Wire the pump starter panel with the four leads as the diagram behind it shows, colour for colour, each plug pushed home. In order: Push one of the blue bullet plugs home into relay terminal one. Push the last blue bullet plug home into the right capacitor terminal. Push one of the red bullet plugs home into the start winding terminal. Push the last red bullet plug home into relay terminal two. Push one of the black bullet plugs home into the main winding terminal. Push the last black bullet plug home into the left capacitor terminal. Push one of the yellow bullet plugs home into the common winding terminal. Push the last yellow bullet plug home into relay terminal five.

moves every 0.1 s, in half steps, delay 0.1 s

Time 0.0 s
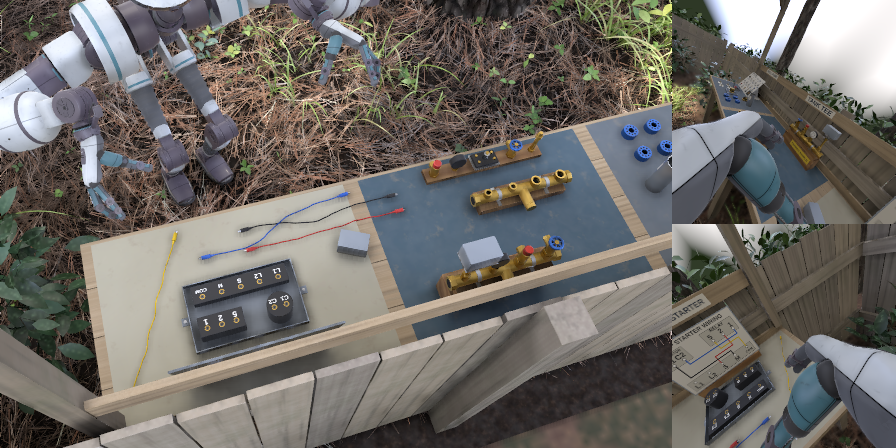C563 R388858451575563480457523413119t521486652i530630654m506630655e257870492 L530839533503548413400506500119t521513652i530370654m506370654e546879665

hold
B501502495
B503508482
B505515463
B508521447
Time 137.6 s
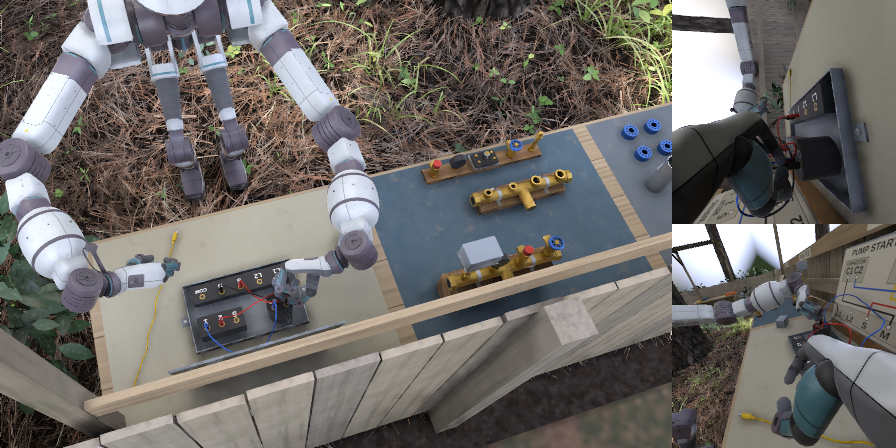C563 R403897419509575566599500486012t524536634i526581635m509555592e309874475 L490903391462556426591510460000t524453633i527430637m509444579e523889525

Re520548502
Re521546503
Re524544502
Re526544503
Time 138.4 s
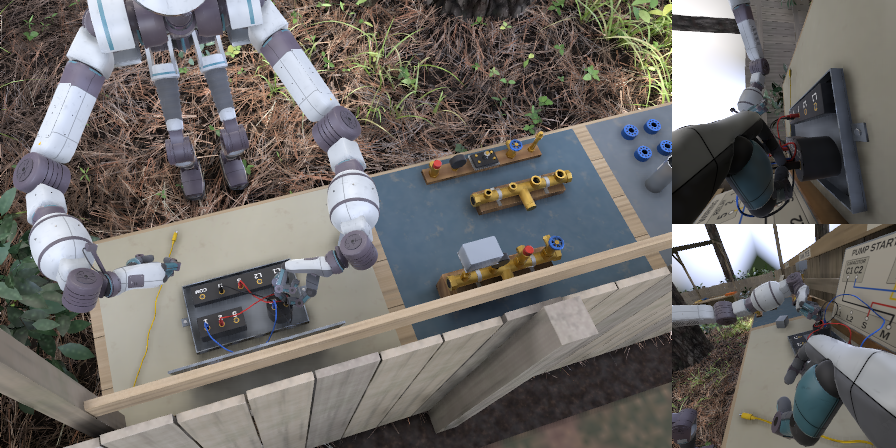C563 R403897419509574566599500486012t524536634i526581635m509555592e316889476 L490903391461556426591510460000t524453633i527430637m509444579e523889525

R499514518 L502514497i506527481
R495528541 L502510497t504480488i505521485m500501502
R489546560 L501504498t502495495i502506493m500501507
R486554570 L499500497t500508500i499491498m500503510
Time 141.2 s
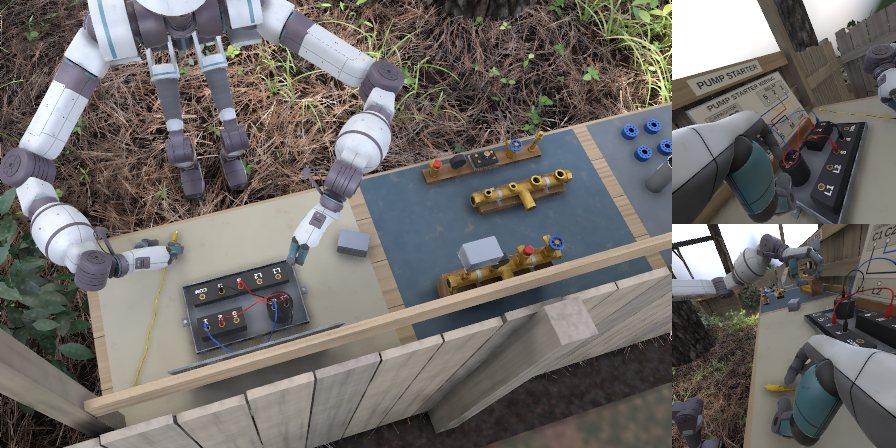C563 R399919441509574566599500487012t524536634i526581635m509555592e297904489 L496891422473592472525535590013t524465633i526418635m509446593e559878564

L476508535517452535500
L472510537518454538500
L472512537519456540500e509514528
L467516539518458542500e505516524
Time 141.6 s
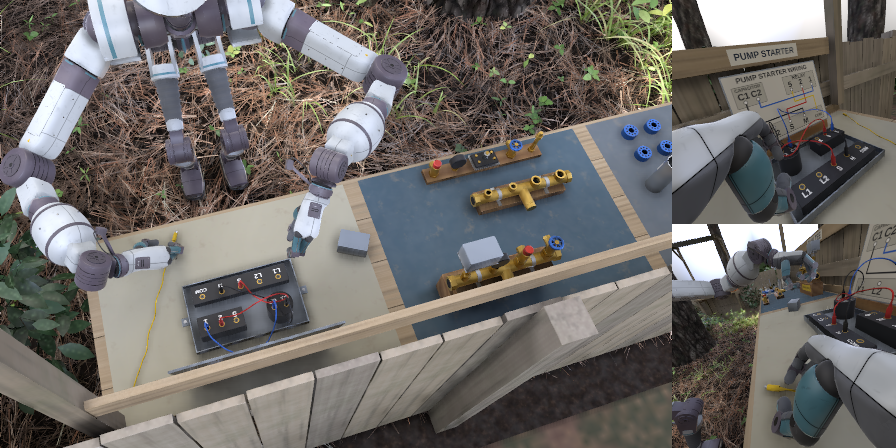C563 R399919441509574566599500487012t524536634i526581635m509555592e297904489 L491892430459587472486524596013t524465633i526418635m509446593e561880570

L464518540520460543500
L463522541521464541500
L464522540514478528500
L465520533507490513500
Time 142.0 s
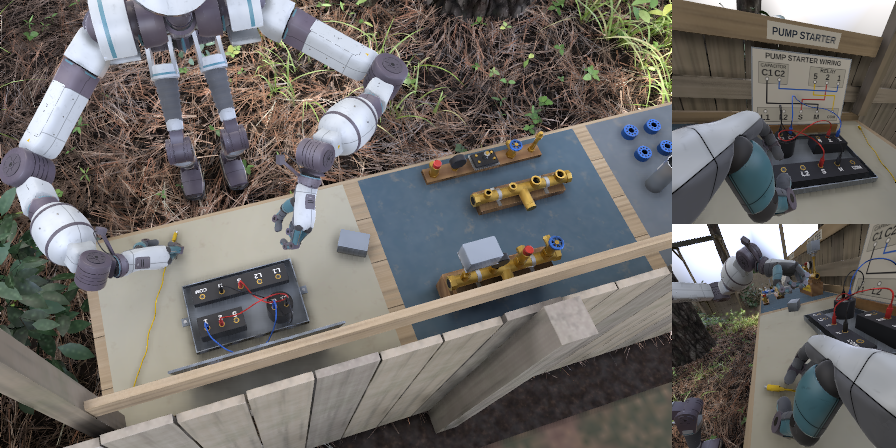C563 R399919441509574566599500487012t524536634i526581635m509555592e297904490 L483895438442576469456503590013t524465633i526418635m509446593e561885575

L477514521503498504500
L488506509502500501500
hold
hold
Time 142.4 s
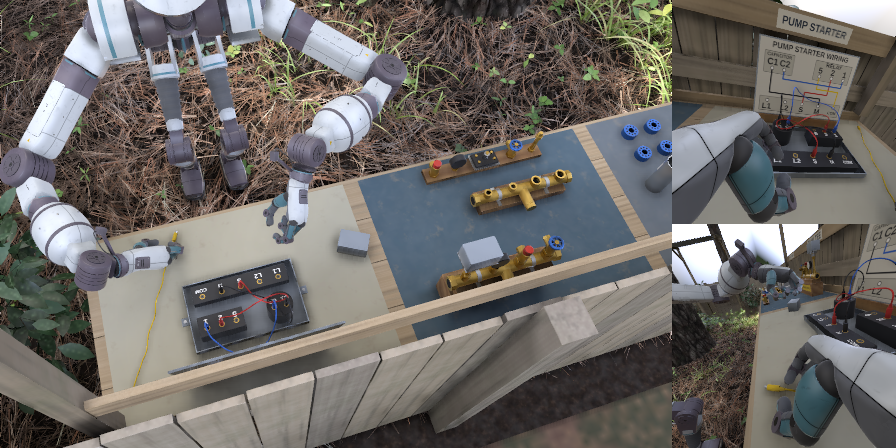C563 R399919441509574566599500487012t524536634i526581635m509555592e297904490 L478898442441574469454500589013t524465633i526418635m509446593e561886575

hold
R507508508
R515516515
R522526522
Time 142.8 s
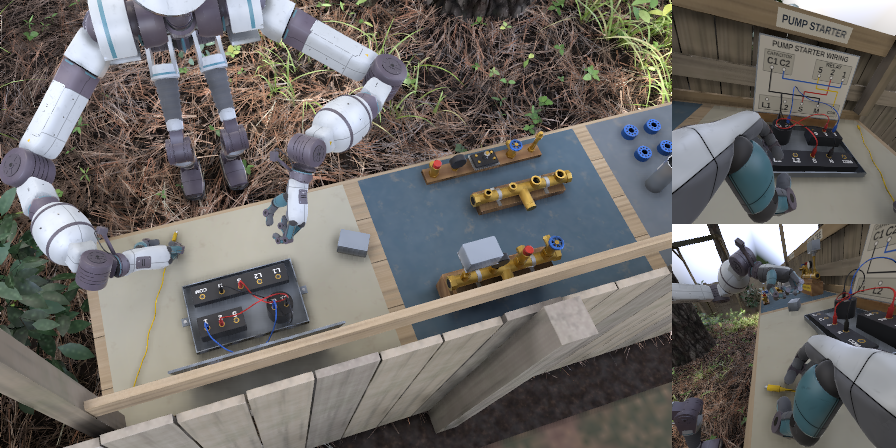C563 R401921442509574566599500487012t524536634i526581635m509555592e297905490 L478898442441574470455500589013t524465633i526418635m509446593e561886575

R527528522500498500500
R523526517
R515520511
R507512504
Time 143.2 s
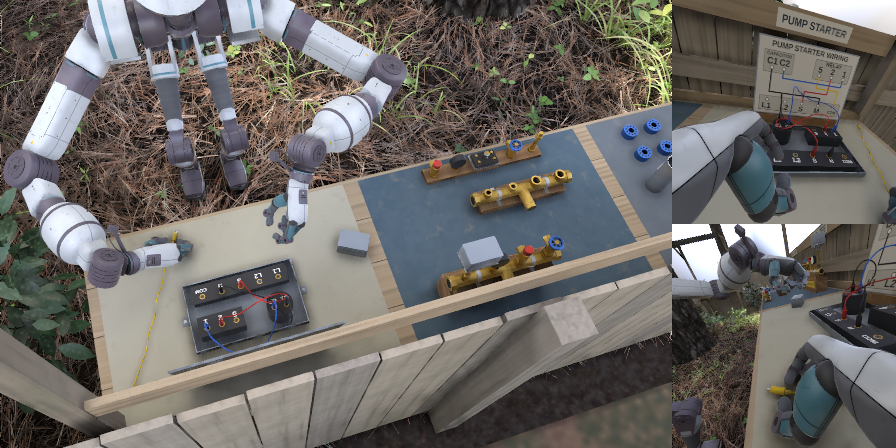C563 R405925446508574566599500488012t525536633i526581635m509555592e299907491 L478898442441574470455500589013t524465633i526418635m509446593e561886575

R505510503
R503510502
Rt498500500
hold
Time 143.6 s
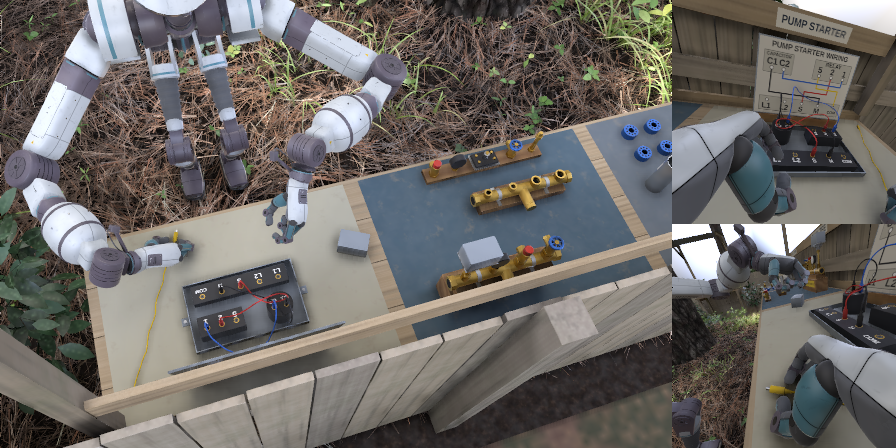C563 R405926446508575566599500488012t526535633i526580635m509555592e299908491 L478897442441575470455500589013t524465633i526418635m509446593e561886575

Rm500500501
Rt497500501
Rt498501501i500500501
R502506501t498505501i500496501
